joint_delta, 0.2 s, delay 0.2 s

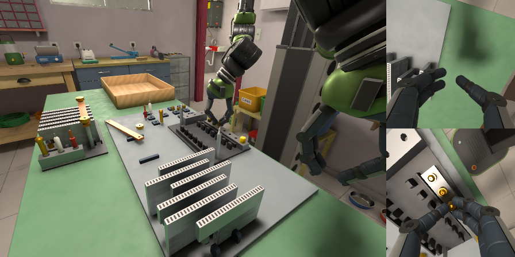R joints -47 2 88 -37 -81 -100, 408 37 68, -3 3 -100, -87 50 4, 4, tips 0 -11 145, 12 11 146, -12 9 147. L joints 16 14 91 -40 -97 -104, 523 418 178, 0 0 -100, -16 99 0, 16, tips 0 17 145, 12 -16 146, -12 -16 146. Torso joints 824. Base. Camera 804 479 348, -48 -74 -47, -85 53 2

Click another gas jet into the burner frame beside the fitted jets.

R500501490499507505496t500508497i500493497m500493497 L500500500500500500501t500500500i500500500m500500500 B500500500
